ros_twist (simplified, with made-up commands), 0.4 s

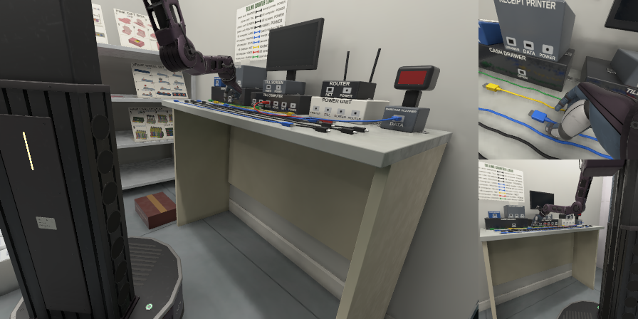R 501 -361 884, 42 32 -85, 61 -79 0, 15, tips 13 20 105, 13 58 105, 5 37 62, -8 33 55, -18 33 49. Base. Camera -588 -476 939, 95 4 -31, 7 -100 6

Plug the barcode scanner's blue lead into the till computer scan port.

twist: {linear: {x: 0.010, y: 0.007, z: -0.007}, angular: {x: 0.00, y: 0.00, z: 0.00}}
gripper: {position: 0.015}
thumb: {thumb_x: 0.000, thumb_y: 0.000, thumb_z: 0.000}
index: {index_x: 0.000, index_y: 0.000, index_z: 0.000}
middle: {middle_x: 0.000, middle_y: 0.000, middle_z: 0.000}
ring: {ring_x: 0.000, ring_y: 0.000, ring_z: 0.000}
little: {little_x: 0.000, little_y: 0.000, little_z: 0.000}
cmd_vel: {linear: {x: 0.000, y: 0.000}, angular: {z: 0.000}}
